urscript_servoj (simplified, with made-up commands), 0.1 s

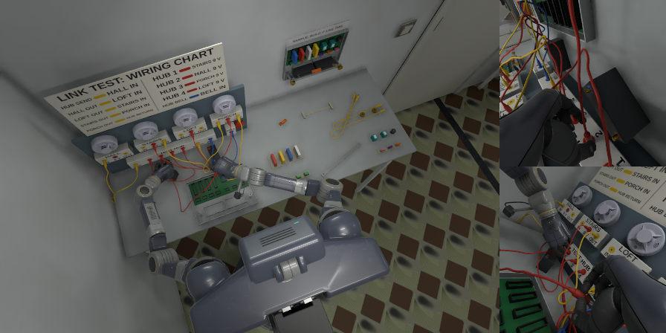R joints 27 43 -85 86 19 -26 25, 542 89 134, 35 35 -87, 61 62 50, 1, tips 18 34 107, 19 55 108, 6 45 63, -10 43 56, -22 42 51. L joints 48 49 -61 48 99 -46 -159, 689 318 86, 90 7 -44, 5 97 26, 16, tips 15 -25 124, 15 -69 125, 6 -43 74, -10 -40 66, -21 -39 59. Torso joints 690. Base. Camera 17 76 1474, 34 -10 -93, -34 -94 -3
right: servoj([0.4788, 0.7494, -1.4768, 1.5036, 0.3380, -0.4556, 0.4398])
right: rq_move(254)
right: set_thumb([0.018, 0.034, 0.107])
right: set_index([0.019, 0.055, 0.108])
right: set_middle([0.006, 0.045, 0.063])
right: set_ring([-0.010, 0.043, 0.056])
right: set_little([-0.022, 0.042, 0.051])
left: servoj([0.8376, 0.8575, -1.0658, 0.8343, 1.7309, -0.7985, -2.7789])
left: rq_move(212)
left: set_thumb([0.015, -0.025, 0.124])
left: set_index([0.015, -0.069, 0.125])
left: set_middle([0.006, -0.043, 0.074])
left: set_ring([-0.010, -0.040, 0.066])
left: set_little([-0.021, -0.039, 0.059])
set_torso([0.690])
set_base([0.000, 0.000, 0.0000])

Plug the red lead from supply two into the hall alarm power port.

right: servoj([0.4797, 0.7490, -1.4770, 1.5058, 0.3374, -0.4570, 0.4400])
right: rq_move(255)
right: set_thumb([0.018, 0.046, 0.102])
right: set_index([0.022, 0.041, 0.097])
right: set_ring([-0.010, 0.043, 0.055])
left: servoj([0.9381, 0.8287, -1.1301, 0.9719, 1.6807, -0.7984, -2.6987])
left: set_middle([0.006, -0.044, 0.074])
set_base([0.000, 0.000, -0.0002])
